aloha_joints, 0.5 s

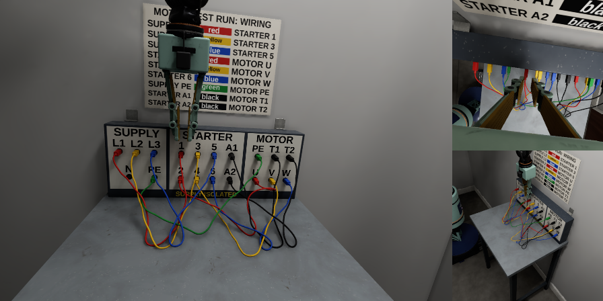R joints 28 27 99 7 50 -57, 723 -326 225, 12 5 -99, 41 -91 0, 22. Torso joints 33. Base. Camera 155 -617 337, 93 27 -24, 29 -95 7
[0.483, 0.465, 1.735, 0.129, 0.866, -0.986, 0.12, 0.033, 0.000, 0.000, 0.000]

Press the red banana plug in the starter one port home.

[0.463, 0.512, 1.777, 0.159, 0.771, -0.996, 0.12, 0.032, 0.000, 0.000, 0.000]
